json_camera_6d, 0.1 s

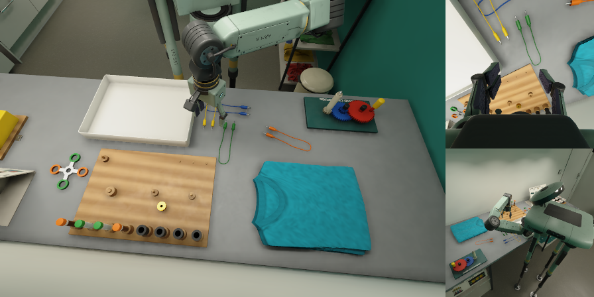R -39 -103 637, 1 43 90, 84 49 -25, 75. Base. Camera 720, 0 -44 -90
{"arm": {"position": [-0.039, -0.103, 0.637], "rotation": [0.549, -0.755, 0.358, 0.836, 0.491, -0.245], "gripper": 0.075}, "base": [0.000, 0.000, 0.000]}

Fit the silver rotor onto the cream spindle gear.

{"arm": {"position": [-0.114, -0.089, 0.630], "rotation": [0.592, -0.725, 0.351, 0.806, 0.534, -0.255], "gripper": 0.075}, "base": [0.000, 0.000, 0.000]}
